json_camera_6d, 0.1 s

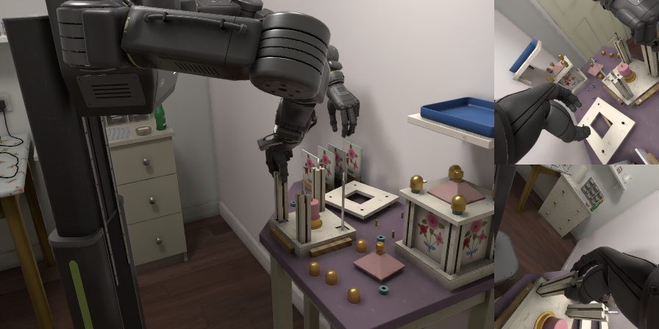R 78 25 1011, 18 89 42, -38 -33 86, 23, tips 13 21 105, 20 57 105, 5 57 105, -8 36 47, -18 35 43. L 241 -89 1112, 10 92 39, -40 -32 86, 35, tips 13 -16 104, 20 -64 106, 5 -63 105, -9 -34 56, -18 -33 50. Base. Camera 555, -6 -93 -37
{"right": {"position": [0.078, 0.025, 1.011], "rotation": [-0.906, 0.315, -0.282, -0.384, -0.332, 0.862], "gripper": 0.023, "thumb": [0.013, 0.021, 0.105], "index": [0.020, 0.057, 0.105], "middle": [0.005, 0.057, 0.105], "ring": [-0.008, 0.036, 0.047], "little": [-0.018, 0.035, 0.043]}, "left": {"position": [0.241, -0.089, 1.112], "rotation": [-0.912, 0.242, -0.332, -0.398, -0.322, 0.859], "gripper": 0.035, "thumb": [0.013, -0.016, 0.104], "index": [0.020, -0.064, 0.106], "middle": [0.005, -0.063, 0.105], "ring": [-0.009, -0.034, 0.056], "little": [-0.018, -0.033, 0.050]}, "base": [0.000, 0.000, 0.000]}

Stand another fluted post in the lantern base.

{"right": {"position": [0.075, -0.007, 0.965], "rotation": [-0.941, 0.272, -0.203, -0.294, -0.355, 0.888], "gripper": 0.031, "thumb": [0.013, 0.015, 0.105], "index": [0.020, 0.062, 0.105], "middle": [0.005, 0.062, 0.105], "ring": [-0.008, 0.035, 0.047], "little": [-0.018, 0.035, 0.044]}, "left": {"position": [0.287, -0.061, 1.075], "rotation": [-0.881, 0.320, -0.348, -0.445, -0.312, 0.840], "gripper": 0.036, "thumb": [0.012, -0.016, 0.104], "index": [0.020, -0.064, 0.105], "middle": [0.005, -0.063, 0.105], "ring": [-0.009, -0.034, 0.056], "little": [-0.018, -0.033, 0.049]}, "base": [0.000, 0.000, 0.000]}
